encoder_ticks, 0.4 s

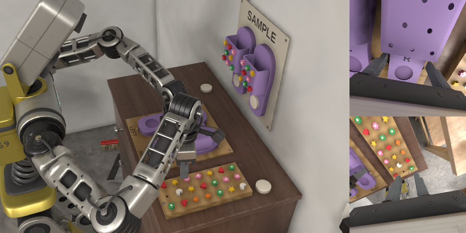R joints 98 71 -70 107 101 -115 56, 376 -350 151, 0 0 -100, -30 -95 0, 30. L joints 106 -13 -110 63 -65 77 -115, 442 -122 21, 0 0 -100, -8 -100 0, 91. Torso joints 431. Base. Camera 100 -985 920, 28 71 -65, 93 -37 0
3161,2857,1248,3264,3201,738,2687,30,3254,1902,798,2761,1308,2927,743,91,431,0,0,2048

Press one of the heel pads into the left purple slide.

3162,2856,1248,3263,3201,738,2688,30,3309,1989,820,2804,1289,2950,680,64,431,0,0,2048
